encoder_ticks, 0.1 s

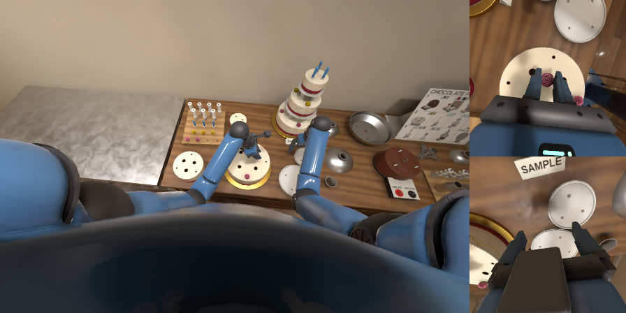R joints 11 15 93 0 -108 -11, 515 -300 110, 0 0 -100, 0 -100 0, 94. L joints -28 9 105 21 -98 131, 442 -71 157, 4 -43 -90, -99 -11 0, 26. Torso joints 710. Base. Camera 91 7 854, 42 5 -90, 11 -99 0
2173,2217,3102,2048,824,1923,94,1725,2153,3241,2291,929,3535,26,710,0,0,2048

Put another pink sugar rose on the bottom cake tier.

2172,2217,3102,2048,824,1924,94,1667,2157,3220,2276,966,3580,21,710,0,0,2048
